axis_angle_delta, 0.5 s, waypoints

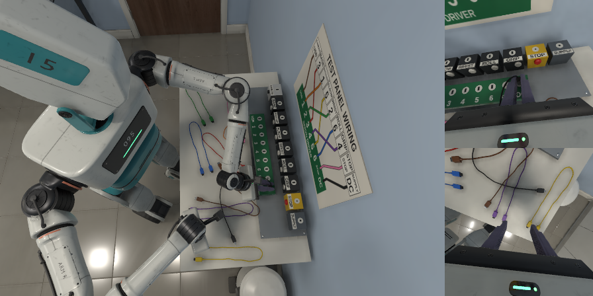R 420 -139 138, 0 0 -100, 71 -70 0, 65. L 600 146 69, 62 35 -70, 49 -87 0, 11. Base. Camera 503 -131 1069, -15 33 -93, 90 43 1

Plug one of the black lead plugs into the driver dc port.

right position: 0.1 0.0 -0.1; rotation: 0.09 -0.99 -0.06 0.1
left position: -0.1 -0.1 -1.7; rotation: -0.57 0.76 -0.32 0.6; gripper: 0.0
base: 0.0 0.0 0.0
